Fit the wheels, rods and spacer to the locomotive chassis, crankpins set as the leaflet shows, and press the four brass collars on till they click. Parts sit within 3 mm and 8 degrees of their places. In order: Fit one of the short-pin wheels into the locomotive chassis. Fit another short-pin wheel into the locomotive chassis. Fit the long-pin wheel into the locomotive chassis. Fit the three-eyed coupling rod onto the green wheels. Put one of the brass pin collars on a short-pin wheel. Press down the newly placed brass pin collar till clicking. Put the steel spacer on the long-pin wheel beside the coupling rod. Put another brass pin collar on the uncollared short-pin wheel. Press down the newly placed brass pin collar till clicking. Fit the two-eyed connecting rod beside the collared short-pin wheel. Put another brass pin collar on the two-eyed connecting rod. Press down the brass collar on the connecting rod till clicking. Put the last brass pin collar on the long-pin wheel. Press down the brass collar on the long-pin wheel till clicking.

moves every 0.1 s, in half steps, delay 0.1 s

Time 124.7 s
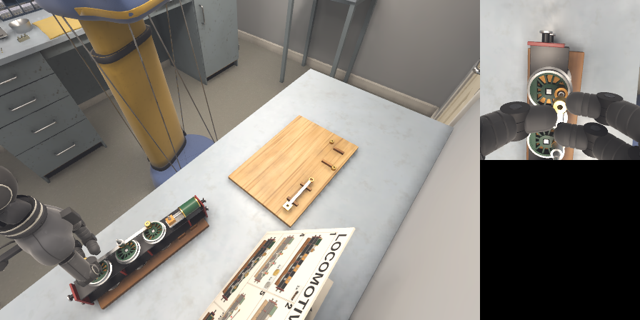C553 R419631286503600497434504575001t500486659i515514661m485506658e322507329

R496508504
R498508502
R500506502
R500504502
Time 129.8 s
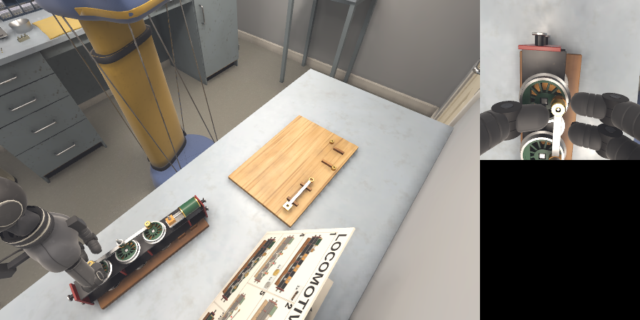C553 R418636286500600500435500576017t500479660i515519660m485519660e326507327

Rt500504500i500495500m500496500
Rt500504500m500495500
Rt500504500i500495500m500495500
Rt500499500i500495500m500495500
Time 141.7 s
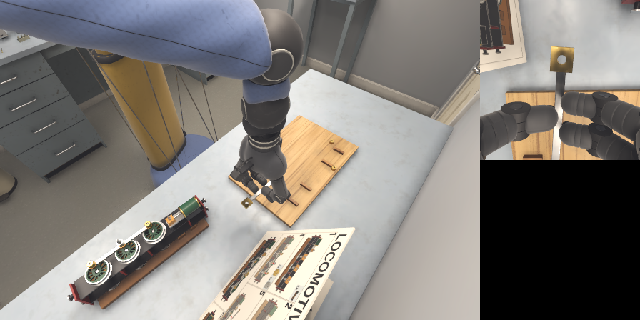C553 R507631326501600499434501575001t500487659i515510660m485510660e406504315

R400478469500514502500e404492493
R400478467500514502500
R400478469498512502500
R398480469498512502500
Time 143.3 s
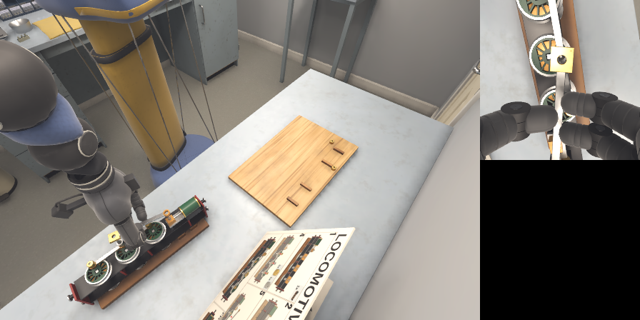C553 R441626302500600497454503589001t500487659i515510660m485510660e339506322

hold
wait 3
R500496504
hold
hold
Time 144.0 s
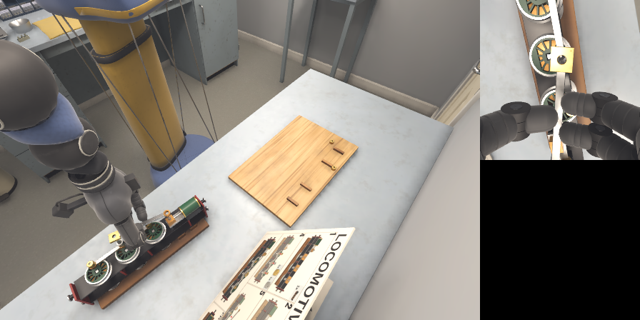C553 R441626302500600497454503589001t500487659i515510660m485510660e339506322

hold
R498500502
R496504500498498498500
R496506502
R496504504t500510493m500494497
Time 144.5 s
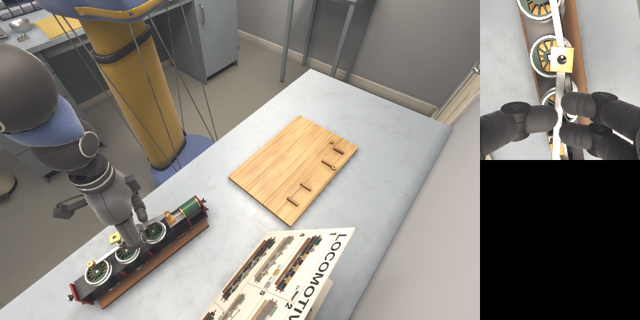C553 R441627302501600496454504589001t500487659i515510660m485510660e338506322

R498504504
R500506502
R500506502
R498506502
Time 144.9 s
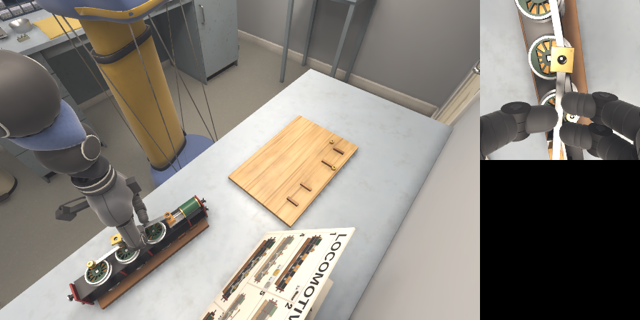C553 R441629302501600496454504588001t500487659i515510660m485510660e339507322

R498504504
R498502504
R500502504
R500504502
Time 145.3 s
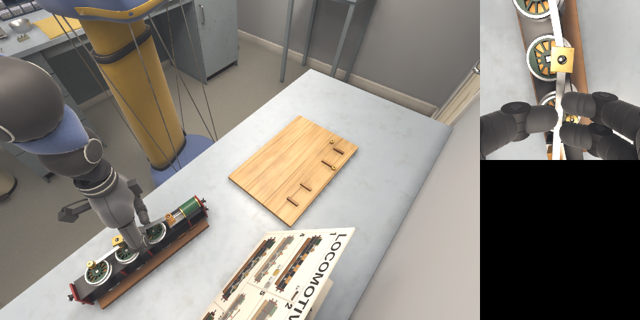C553 R441631302501600496454504588001t500487659i515510660m485510660e339507322

R500504502
R498504502
hold
hold
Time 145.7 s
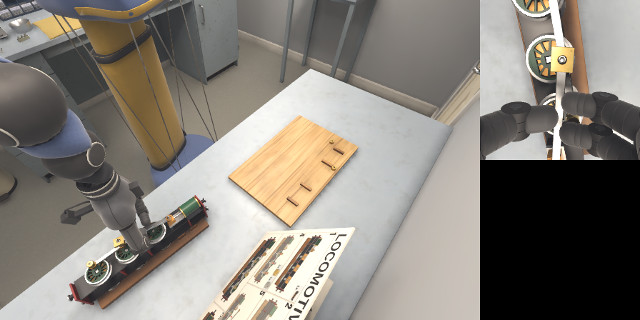C553 R441633302501600496454504588001t500487659i515510661m485510660e340507322

hold
Rt500505497i500496498m500497499
Rt500501500i500499500m500499500
Rt500498500i500502500m500502500
Rt500497500i500503500m500503500
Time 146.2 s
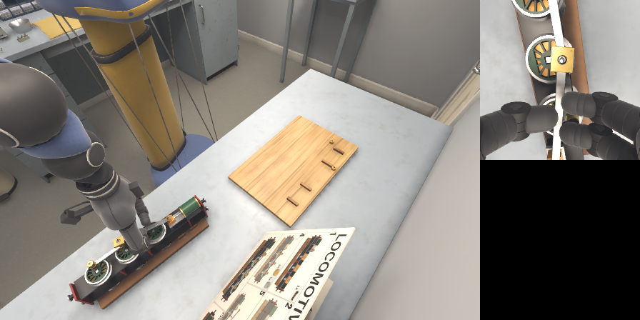C553 R441633302501600496454504589001t500486659i515510661m485510660e340507322

Rt500495500i500506500m500505500
Ri500506500m500505500
Rm500504500
hold
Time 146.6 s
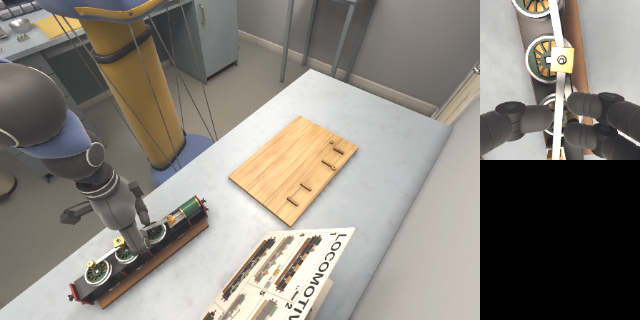C553 R441633302501600496454504588011t500482659i515516661m485515660e339507322

hold
hold
R500488506498500500500
R504470508
R511452512490500496500
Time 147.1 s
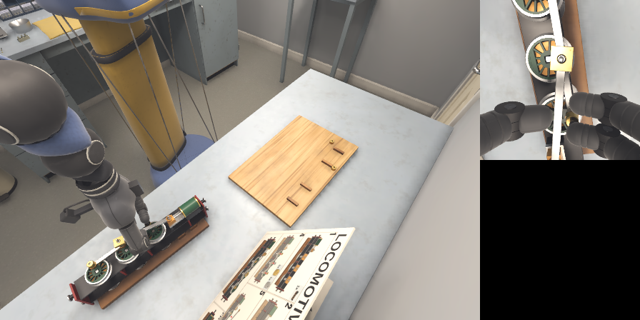C553 R441631302501600495454505588013t500482659i515517661m485517660e339507322

R519438515478500493500
R531436523465500486500t500496500i500503500m500504500
R545442530451500478500
R558456535443500473500
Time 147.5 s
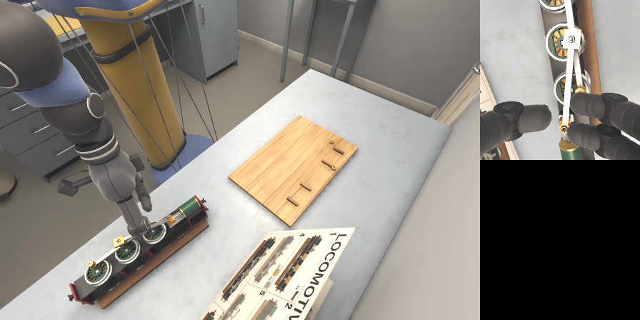C553 R446619305509597476455525585017t500480659i515519661m485519660e335506323

R568474537442498469500
R568488535451498470500
R560500531463496474500
R553504528473496477500
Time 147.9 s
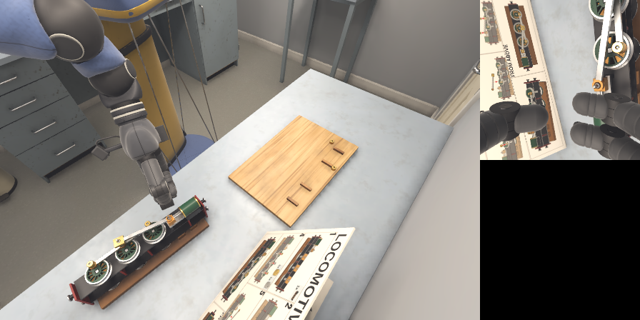C553 R461614311528577443463564568020t500478659i515520661m485521660e339507322

R549506528477496479500
R568506535485494481500
R592508550495490484500e567500481
R607510557501488484500e581498480
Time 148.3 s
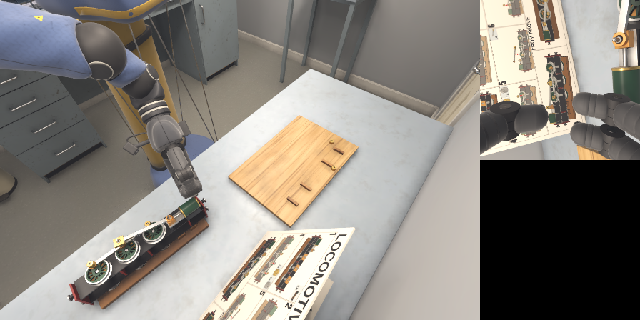C553 R474616317540564435471576558020t500478659i515520661m485521660e346509320

R615510563499488482500e587508482
R605510565499488482500e579512486
R595514572503488486500e580516490
R600508577507486486500e590512492
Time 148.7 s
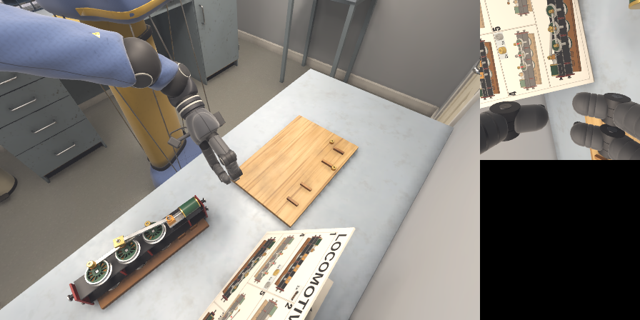C553 R497619329551559438476579556020t500478659i515520661m485521660e366510315

R602512583511486487500
R602514581512486489500
R602512583512486489500
R602512581510486490500e598514507
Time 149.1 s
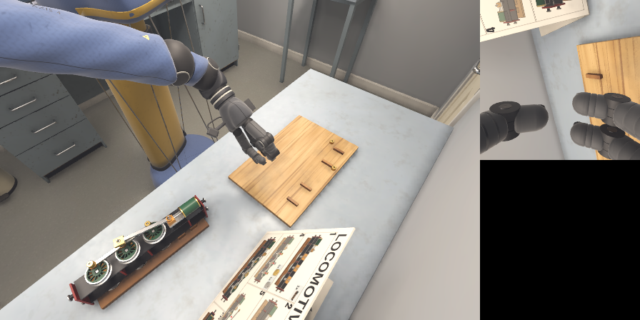C553 R519622345561559447477577559020t500478659i515520661m485521660e388514314

R602512581510488492500e601516509
R600512581512488493500e599518517
R600512583514488495500e595518520
R592508574514488501500e585512520
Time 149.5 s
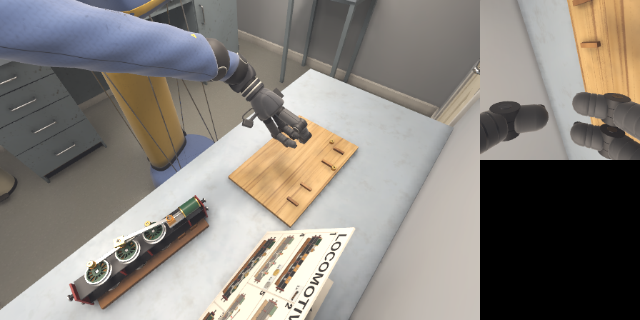C553 R541626362569559458476574563020t500478659i515520661m485521660e411518316

R565506555515492511500e575496518
R540502536517496519500e569472517
R531498527517498523500e569460517
R531498523515498525500e567464519
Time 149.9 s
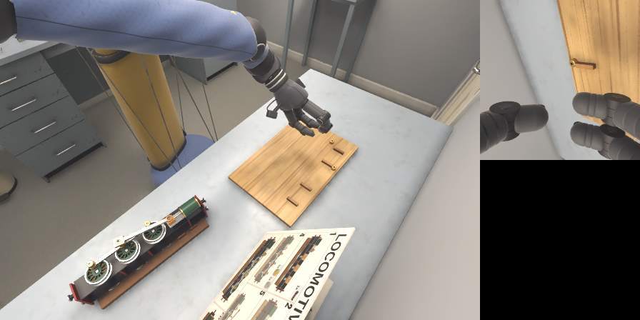C553 R554628373566568468467564570020t500478659i515520661m485521660e428517321

R539502528517498531500e578472530
R550510536522498543500e600474541
R558516541525498553500e625466558
R558528541525498557500e636476578
